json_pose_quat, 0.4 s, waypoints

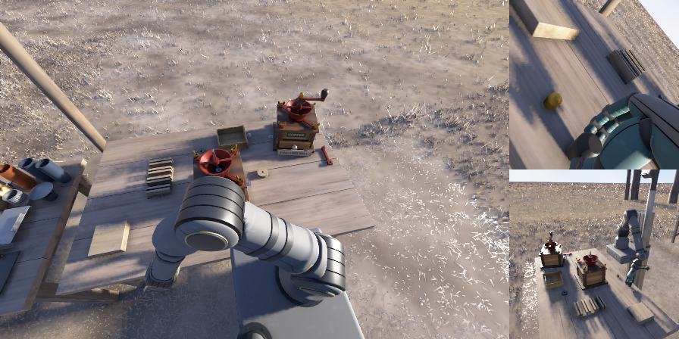R 223 390 809, 0 1 -100, 97 26 0, 27, tips 13 17 104, 18 58 106, 3 56 106. Base. Head -11 54. Camera 10 145 1525, 57 -12 -81, -20 -98 0
{"arm": {"position": [0.223, 0.390, 0.809], "rotation": [0.001, -0.608, -0.794, -0.002], "gripper": 0.027, "thumb": [0.013, 0.017, 0.104], "index": [0.018, 0.058, 0.106], "middle": [0.003, 0.056, 0.106]}, "base": [0.000, 0.000, 0.000], "head": [-0.200, 0.948]}

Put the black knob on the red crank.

{"arm": {"position": [0.223, 0.390, 0.813], "gripper": 0.009, "thumb": [0.014, 0.027, 0.103], "index": [0.018, 0.051, 0.105], "middle": [0.003, 0.056, 0.105]}, "head": [-0.200, 0.945]}
